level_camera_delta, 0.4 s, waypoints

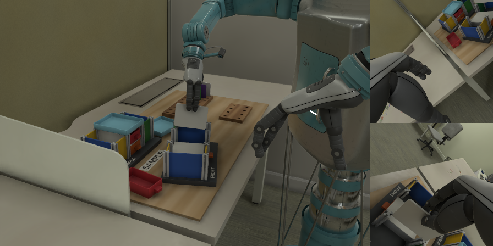R 28 354 929, -6 100 -7, -11 -7 -99, 0, tips 14 42 124, 24 55 125, 6 55 124. L 183 257 469, 0 100 0, 91 0 -40, 96, tips 15 12 123, 21 -106 124, 4 -106 125. Base. Camera 1278, 1 40 92, 100 -2 0

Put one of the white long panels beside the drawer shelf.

R500508501499500500501t501515494i498492497m499494497 L500500500 B500500500
